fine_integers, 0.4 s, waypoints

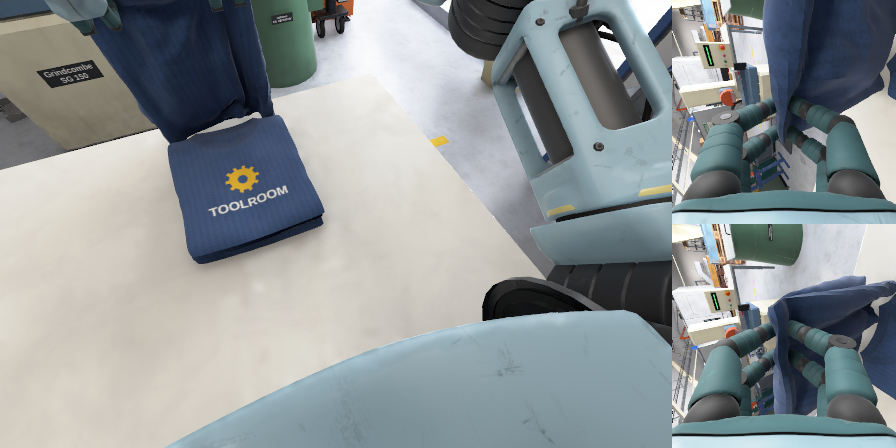R 750 -89 333, 84 -1 -53, -53 0 -84, 3, tips 17 -11 130, 19 8 128, -19 9 129, -19 -11 130. L 749 102 334, 84 -1 -54, -54 -1 -84, 2, tips 19 9 128, 19 -9 129, -19 -9 129, -19 8 128. Base. Camera 118 -27 541, 47 -21 -86, -40 -92 0
74958,-8921,33325,-16127,16166,-8991,276,1742,-1119,12955,1857,777,12798,-1857,928,12856,-1857,-1082,12981,74939,10200,33373,-16169,16136,-8933,173,1900,917,12813,1857,-876,12883,-1857,-936,12879,-1857,810,12817,0,0,0

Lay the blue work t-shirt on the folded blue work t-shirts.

61157,-9444,24932,-16924,16992,-8121,0,1857,1329,11528,1857,-2439,10518,-1857,-2476,10403,-1857,2567,10343,61154,9591,25034,-16924,16954,-8057,0,1836,-1153,11624,1857,2527,10379,-1857,2374,10509,-1857,-2425,10451,-1,-8,-1
